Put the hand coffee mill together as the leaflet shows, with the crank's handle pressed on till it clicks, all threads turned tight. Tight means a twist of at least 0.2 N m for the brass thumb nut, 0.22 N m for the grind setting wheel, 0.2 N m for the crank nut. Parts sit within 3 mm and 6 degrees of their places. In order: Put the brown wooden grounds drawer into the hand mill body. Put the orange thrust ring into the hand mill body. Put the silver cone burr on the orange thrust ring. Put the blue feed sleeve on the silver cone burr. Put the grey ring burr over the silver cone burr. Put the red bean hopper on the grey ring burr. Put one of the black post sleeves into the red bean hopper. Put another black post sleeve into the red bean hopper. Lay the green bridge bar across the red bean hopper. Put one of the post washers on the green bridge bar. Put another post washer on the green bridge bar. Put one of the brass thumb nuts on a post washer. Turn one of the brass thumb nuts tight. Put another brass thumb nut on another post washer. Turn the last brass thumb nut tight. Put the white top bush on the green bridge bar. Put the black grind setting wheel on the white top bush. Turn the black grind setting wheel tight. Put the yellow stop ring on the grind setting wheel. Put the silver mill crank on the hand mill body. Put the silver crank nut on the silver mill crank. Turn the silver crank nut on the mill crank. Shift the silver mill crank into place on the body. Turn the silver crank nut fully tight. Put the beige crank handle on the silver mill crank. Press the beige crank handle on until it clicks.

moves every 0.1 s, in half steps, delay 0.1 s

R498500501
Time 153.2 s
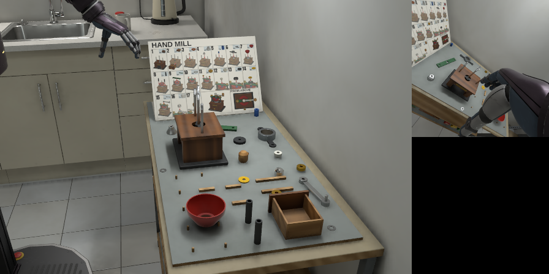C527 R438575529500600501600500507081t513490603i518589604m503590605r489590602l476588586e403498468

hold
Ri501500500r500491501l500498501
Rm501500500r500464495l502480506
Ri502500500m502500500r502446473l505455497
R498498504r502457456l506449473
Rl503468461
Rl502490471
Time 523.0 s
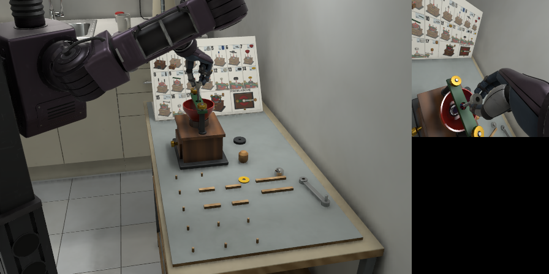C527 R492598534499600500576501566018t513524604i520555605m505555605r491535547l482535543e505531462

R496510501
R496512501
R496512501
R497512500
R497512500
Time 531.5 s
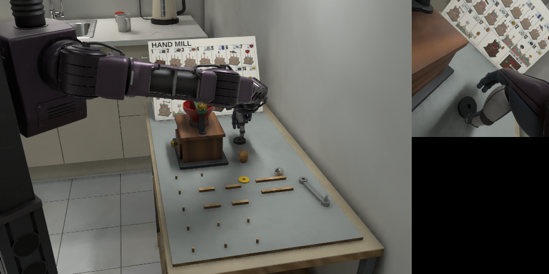C527 R526648553499600500482500598052t512506605i520571605m505572605r492533556l482533550e505581475

hold
R497498500
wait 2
R499510496
R499520491
R497528492
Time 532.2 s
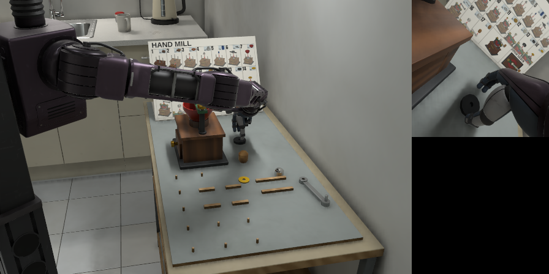C527 R527651553500600500482500598052t512506605i520571605m505572605r492533556l482533550e505582476

R498524497
R497516500
hold
hold
Rt500504500i500494501m500495500
hold
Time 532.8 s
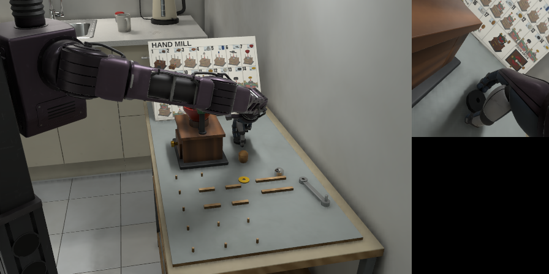C527 R527655552500600500482500598052t512506605i520571605m505572605r492533556l482533550e503586476

Rt500504500m500495500
Rt500504500i500495500m500495500
Rt500504500i500494500m501495500
Rt500504500i500493500m501495500
Rt500504500i500493500m500501500
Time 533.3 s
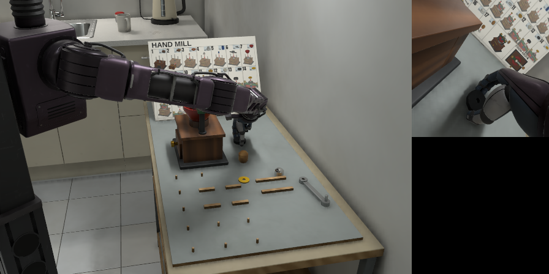C527 R527655552500600500482500598039t513512605i520563606m505564605r492533556l482533550e503586476

Ri499497499m500499499
Rt501508499i499496499m500497499r500501498l500500499
Rt501513498i499494498m500494499r500500497l500500498
Rt501511498i499495498m500496499
Rt501512498i499493498m500495499r500500498l501500498
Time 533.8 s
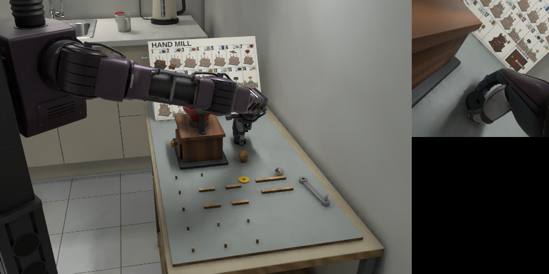C527 R527655552500600500482500598036t513514605i520561606m506563605r492534554l482533549e503586476

Ri499493499r500500498l501500498
Rm500494499r500500498
hold
Rt501512498r500500498l500500498
R497486500t501513498i499492499r500500498
R497464500r500500498l500500498
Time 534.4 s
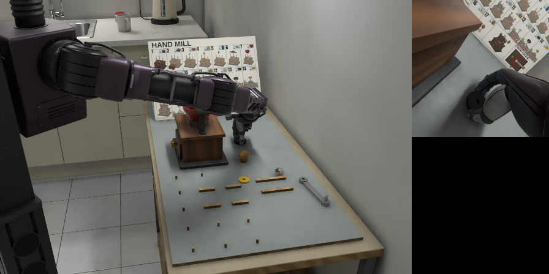C527 R527655552500600500482500598035t513514605i520560606m506562605r492533551l483533546e503586476

R500432500r500501498l500501498e521450481
R499404498e527432479
R497386500
R496382501
R497382500r500501499l500501500
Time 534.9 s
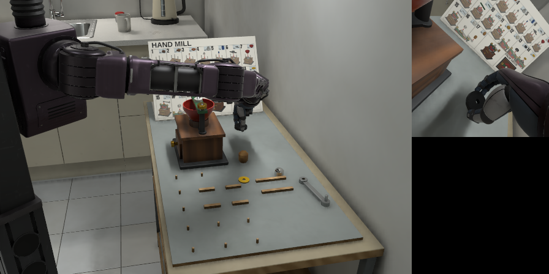C527 R527639552500600500482500598035t513514605i520560606m506562605r492534548l482534543e508574472

R497384500e510432486
R494382499500498500500
R491382497500496500500
R479386490500488500500r499501499
R461394483498478501500
